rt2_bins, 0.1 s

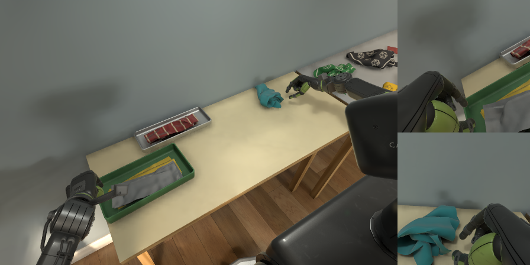R 603 -525 827, 33 48 -81, 93 -30 20, 10, tips 15 29 124, 16 65 126, 7 43 74, -10 40 66, -22 39 60. L 494 342 904, 26 -17 -95, -96 -2 -26, 10, tips 15 -29 124, 15 -65 125, 7 -44 75, -10 -40 66, -21 -39 59. Base. Camera 53 259 1515, 59 -32 -74, -50 -87 -2

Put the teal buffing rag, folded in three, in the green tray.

0 129 129 126 128 128 128 228 128 128 128 128 128 128 128 128 128 128 128 128 128 128 128 128 128 128 128 128 128 228 128 128 128 128 128 128 128 128 128 128 128 128 128 128 128 128 128 128
